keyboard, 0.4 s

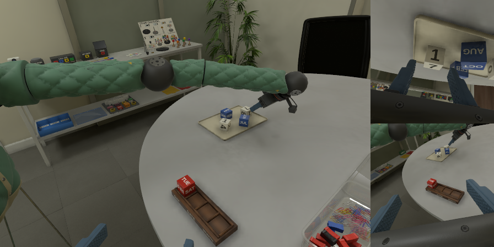R -75 267 160, 22 28 93, 97 -1 -23, 110. L 294 462 886, -41 71 57, -81 0 -59, 54. Base. Camera 535, -4 51 86, 100 7 0

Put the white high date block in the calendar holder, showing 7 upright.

L> a11 f12 w9 z4
